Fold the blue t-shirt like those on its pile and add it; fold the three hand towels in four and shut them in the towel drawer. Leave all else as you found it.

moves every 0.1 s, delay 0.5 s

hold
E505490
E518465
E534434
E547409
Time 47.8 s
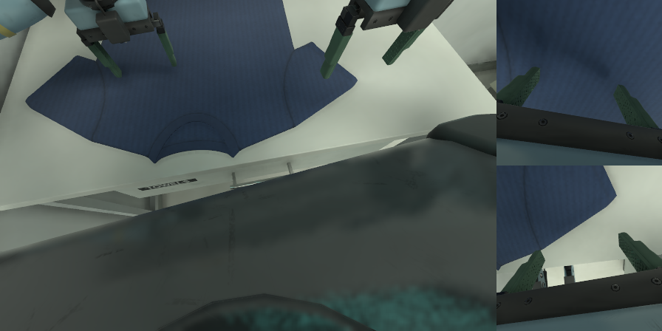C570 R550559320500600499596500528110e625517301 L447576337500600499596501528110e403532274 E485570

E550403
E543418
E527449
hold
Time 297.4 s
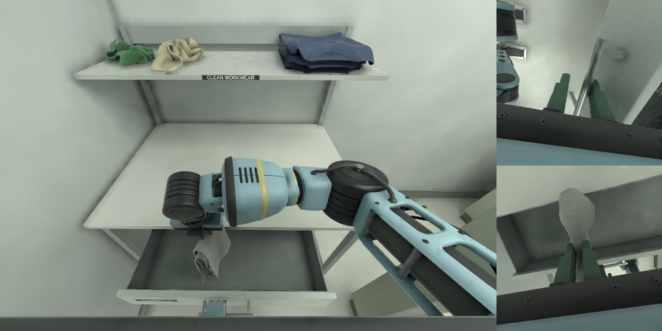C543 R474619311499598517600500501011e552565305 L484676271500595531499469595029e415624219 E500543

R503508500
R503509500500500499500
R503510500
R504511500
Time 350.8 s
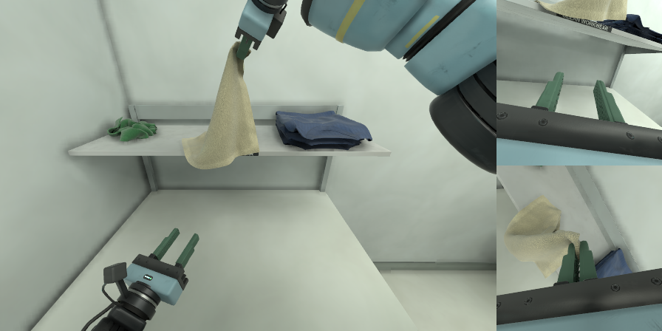C526 R498486374465555576529429564004e563502290 L467585332530488594595501469046e409628227 E500526

hold
R501499500
hold
hold
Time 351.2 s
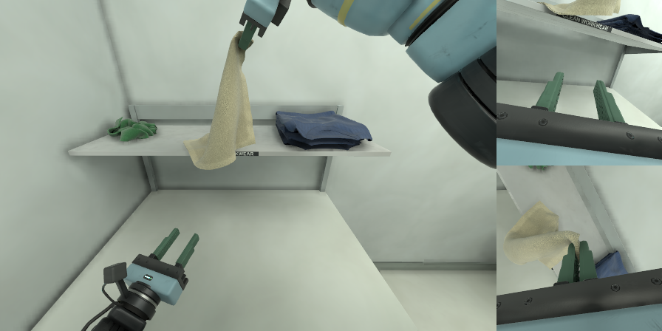C526 R499481374462555574527430566004e560500288 L467585332530488594595501469046e408628227 E500526

hold
hold
hold
hold
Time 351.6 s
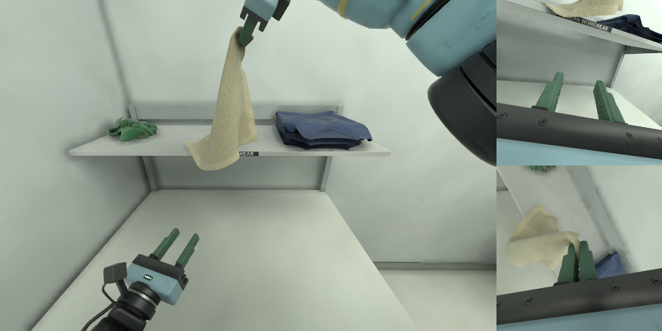C526 R499480373462555574526430566004e559500288 L467585332530488594595501469046e408628227 E500526

hold
hold
hold
hold
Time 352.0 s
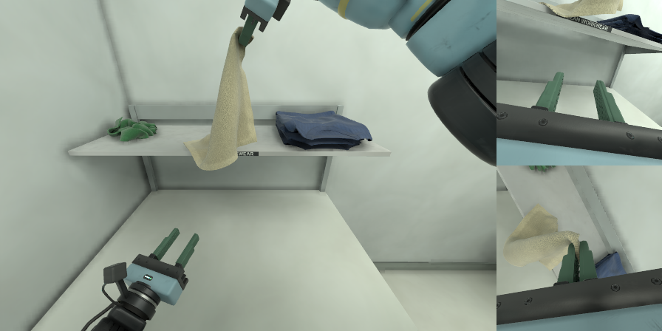C526 R499480373462555574526429566004e559500288 L467585332530488594595501469046e408628227 E500526

hold
hold
hold
hold
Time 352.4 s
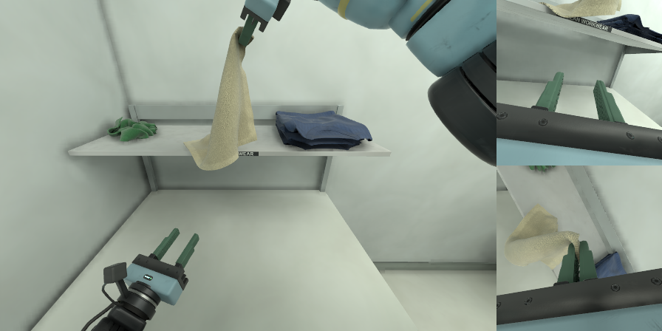C526 R499480373462555574526429566004e559500288 L467585332530488594595501469046e408628227 E500526

hold
hold
hold
R500499499
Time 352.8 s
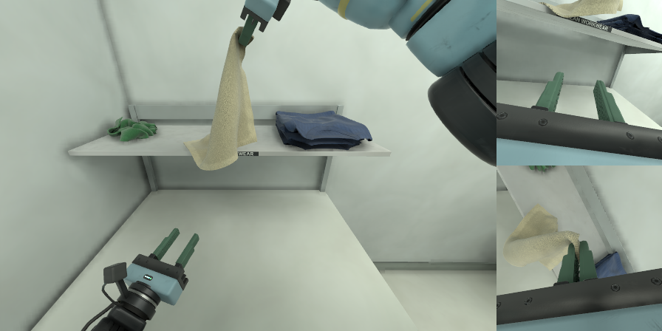C526 R499480373462555574526429566004e559500288 L467585332530488594595501469046e408628227 E500526

R501498498
R502498497500499499500
R502498496
R502498495
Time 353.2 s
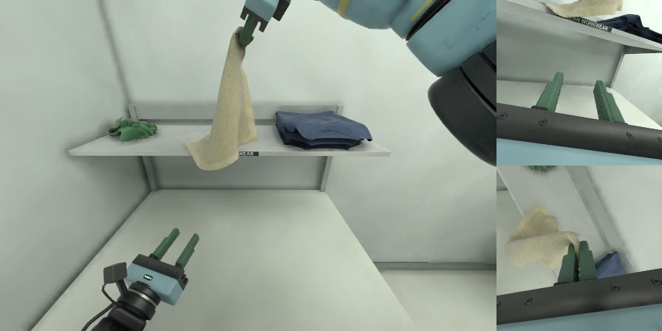C526 R499480373462555574526429566004e559500288 L467585332530488594595501469046e408628227 E500526

R502498494
R502498493
R503497493500499499500
R503497492e508495497
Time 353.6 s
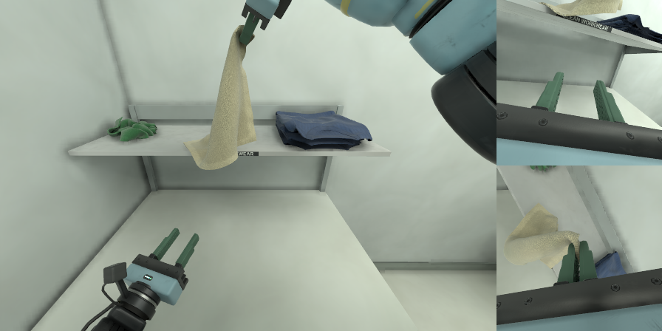C526 R500479372462555574525429566004e560499287 L467585332530488594595501469046e408628227 E500526

R503497492
R504497491500499499500
R503496490
R503496490
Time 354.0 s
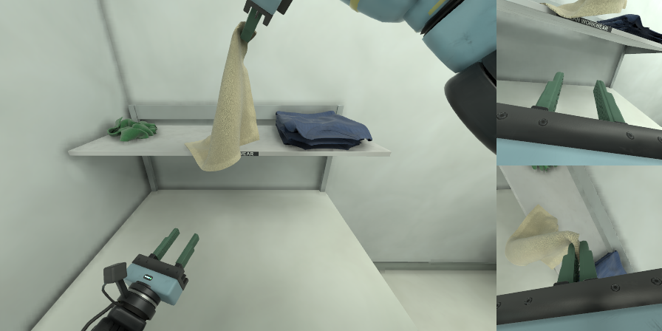C526 R501478369462556574524429566004e563499287 L467585332530488594595501469046e408628227 E500526

R504496490499499499500
R504496490
R504496490500499499500
R504496490
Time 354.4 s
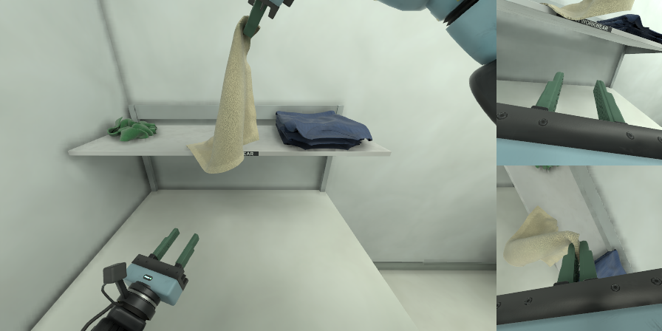C526 R502477365462556573523429566004e567497286 L467585332530488594595501469046e408628227 E500526

R504496490
R503496490500499499500
R504496491
R504496491500499499500
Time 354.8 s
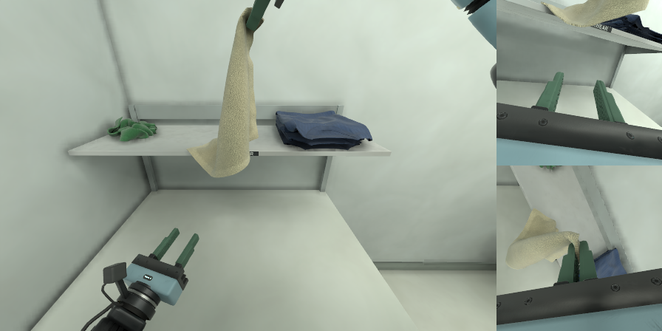C526 R504475361461557573521429567004e569496285 L467585332530488594595501469046e408628227 E500526

R503496492
R503497492
R503498493500499499500
R503497494
